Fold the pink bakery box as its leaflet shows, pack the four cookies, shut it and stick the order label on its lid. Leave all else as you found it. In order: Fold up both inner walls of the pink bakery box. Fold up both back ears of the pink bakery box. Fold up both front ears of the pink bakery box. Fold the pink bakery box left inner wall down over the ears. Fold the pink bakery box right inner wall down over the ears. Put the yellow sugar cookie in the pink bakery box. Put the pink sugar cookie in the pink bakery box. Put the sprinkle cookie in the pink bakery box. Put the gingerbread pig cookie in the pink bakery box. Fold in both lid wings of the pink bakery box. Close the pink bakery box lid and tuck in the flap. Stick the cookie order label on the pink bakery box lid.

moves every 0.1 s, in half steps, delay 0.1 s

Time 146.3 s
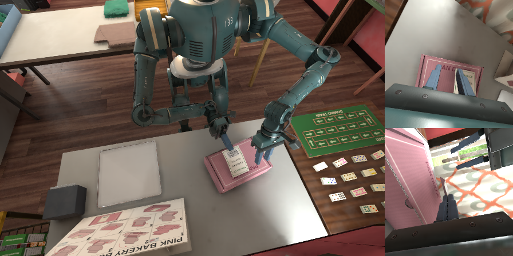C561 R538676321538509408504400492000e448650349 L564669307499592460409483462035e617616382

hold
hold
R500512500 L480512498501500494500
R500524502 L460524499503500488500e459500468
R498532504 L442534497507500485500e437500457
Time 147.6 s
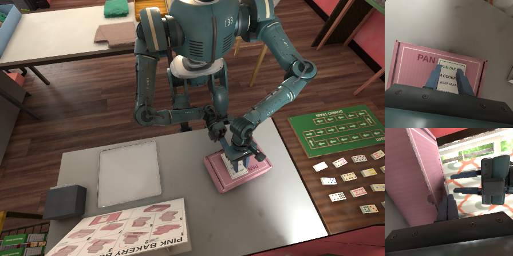C561 R538686322539509408504400492000e449654352 L547686304515593466408500461035e595622371

L503524490
L502514496
hold
hold
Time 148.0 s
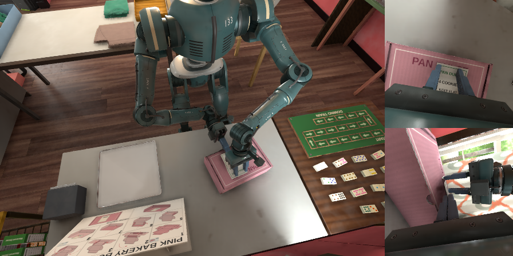C561 R538686322539509408504400492000e449654352 L547690302515593465408500461035e594624371

hold
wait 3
R500500502500500500513
hold
hold
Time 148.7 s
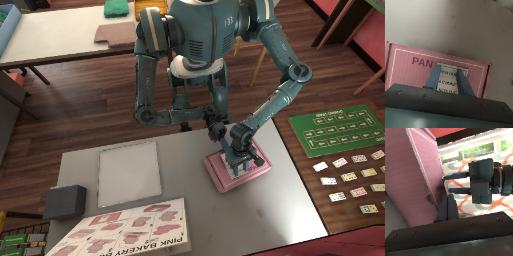C561 R538686322539509408504400492009e449654352 L547690302515593465408500461035e594624371

hold
R496498502
R489494507
R475494512
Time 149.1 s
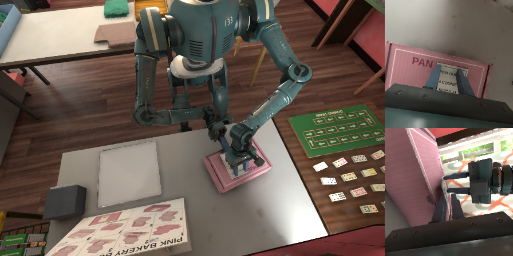C561 R537685323539509408504400492013e448654352 L547690302515593465408500461035e594624371

R459496513
R440496499e446482497
R424494477e430466496 Le500496500
R415492463e418458501 L500498504
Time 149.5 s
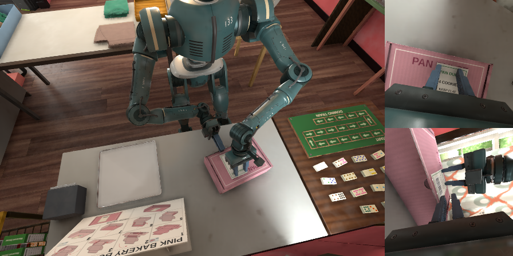C561 R524684323539509408504400492013e437650352 L548690302515593465408500461035e594623370

R409492458e413454507 L495482516
R409492458e417454513 L487476533
R409490458e420454521 L478486550
R423492465e434460522 L480510544
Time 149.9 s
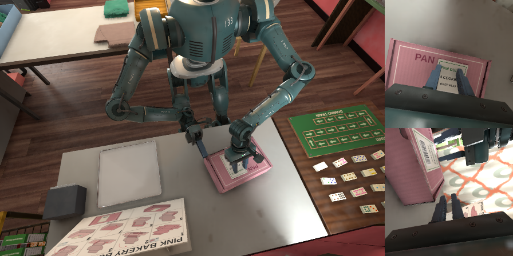C561 R504682314539509408504400492013e418640355 L545687309515593465408500461035e597621371

R444496475e456470516 L493528515
R467498485 L502528498
R487500493 L502514496
hold
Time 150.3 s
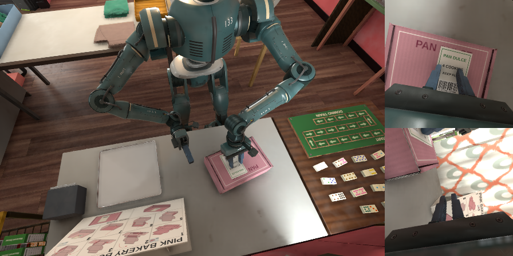C561 R496681311539509408504400492013e411635358 L544690311515593465408500461035e596623371

R500502498
hold
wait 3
L500500504
L495482514
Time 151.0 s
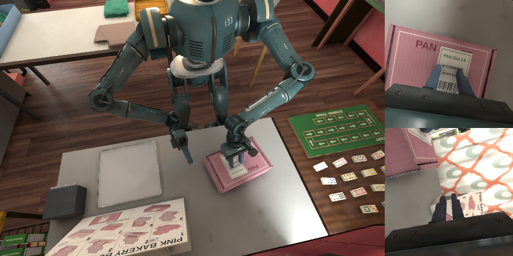C561 R496682310539509408504400492013e412635358 L544690311515593465408500461035e596623371

L485476531
L476486550
L480510544
L492528517e498512502
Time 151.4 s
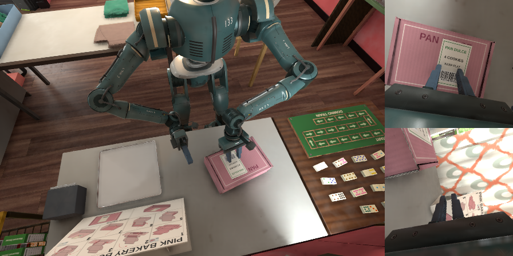C561 R496682310539509408504400492013e412635358 L540688320515593465408500461035e598623372

L502528498e496508500
L502516496
hold
hold
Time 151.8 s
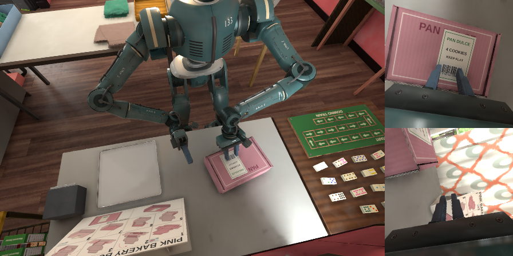C561 R496682311539509408504400492013e411636358 L540690320515593465408500461035e597624372

hold
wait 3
R500500500500500500537 L497488506500500500515
L495466516
R500500500 L502440524
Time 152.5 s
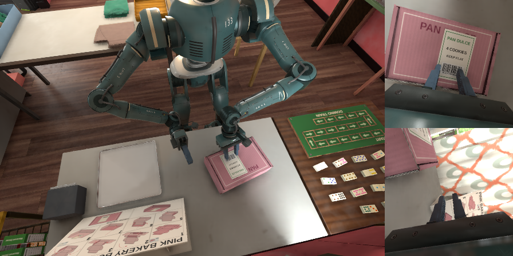C561 R496682310539509408504400492027e411636358 L540687321515593465408500461046e598622372

L517430534
L549436540e558458525
L578444547
L596450552502500500500
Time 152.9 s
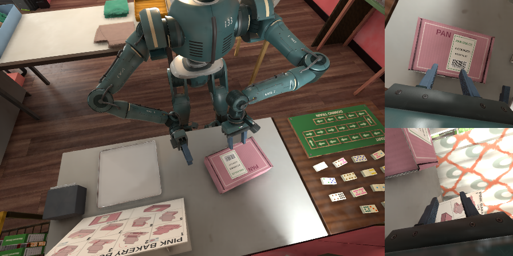C561 R496682310539509408504400492050e411636358 L552672331515593465408500461050e611614377

L598452553
L598454551e584470577
L594454548e573470583
L577464541e560480575
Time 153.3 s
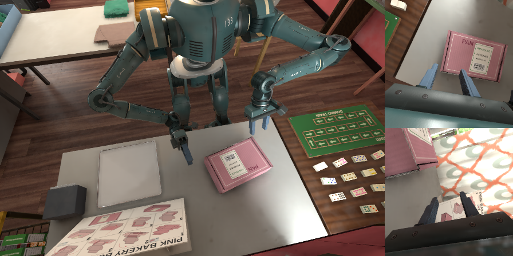C561 R496682310539509408504400492050e411635358 L571663341514593465408500461050e629608394

L554476529e539486556
L527486512e516494525
hold
L502502500
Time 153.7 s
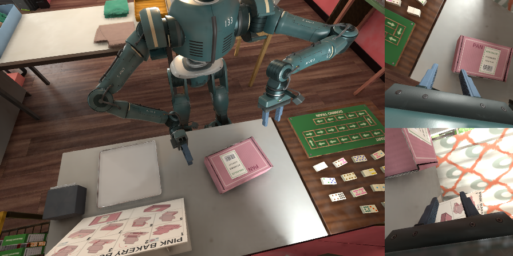C561 R496682310539509408504400492050e412635358 L578659344515593466408500461050e634607401

hold
hold
hold
hold
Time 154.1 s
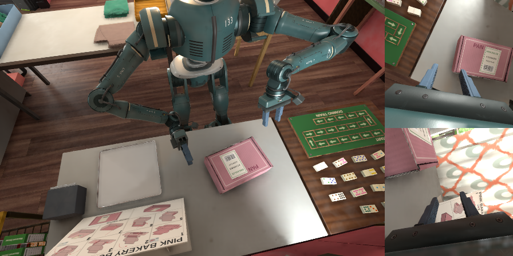C561 R496682310539509408504400492050e412635358 L578660344515593466408500461050e634607401

hold
hold
hold
hold
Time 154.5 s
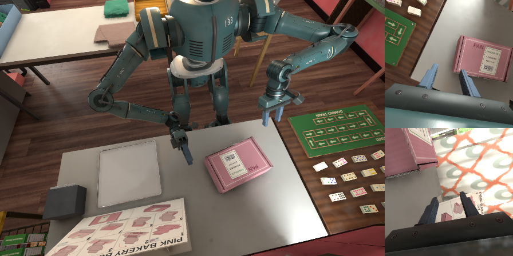C561 R496682310539509408504400492050e412635358 L578660344515593466408500461050e634607401

hold
hold
hold
hold
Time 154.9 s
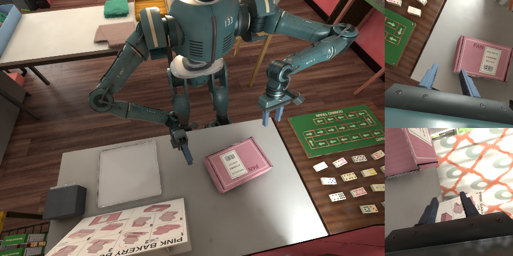C561 R496682310539509408504400492050e412635358 L578660344515593466408500461050e634607401

done
